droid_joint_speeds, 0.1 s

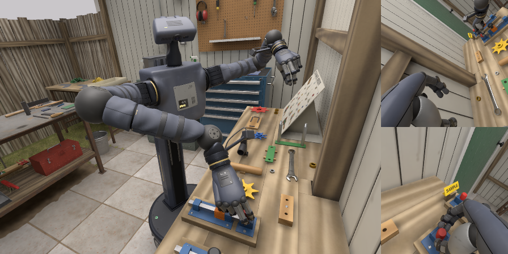R joints 109 41 -124 104 52 -60 125, 627 -206 69, 23 27 -94, 78 -63 2, 19, tips 15 27 124, 23 61 126, 7 62 126, -10 43 56, -22 42 51. L joints 111 82 -76 124 96 -65 -3, 462 280 302, 38 5 -92, -66 72 -23, 47, tips 15 -16 124, 24 -78 126, 7 -78 125, -10 -40 66, -21 -39 59. Torso joints 642. Base. Camera 850 -530 508, -73 54 -42, 62 78 -8

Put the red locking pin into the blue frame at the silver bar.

[0.18, 0.04, -0.06, 0.08, 0.07, 0.01, -0.06, 0.53, 0.000, -0.065, 0.000, -0.002, 0.086, 0.000, 0.000, 0.081, -0.005, 0.000, -0.006, 0.022, -0.002, -0.005, 0.014, 0.01, 0.00, 0.00, 0.00, 0.01, -0.01, 0.00, 0.50, 0.000, 0.000, 0.000, 0.000, 0.000, 0.000, 0.000, 0.000, 0.000, 0.000, 0.000, 0.000, 0.000, 0.000, 0.000, -0.003, 0.000, 0.000, 0.00]
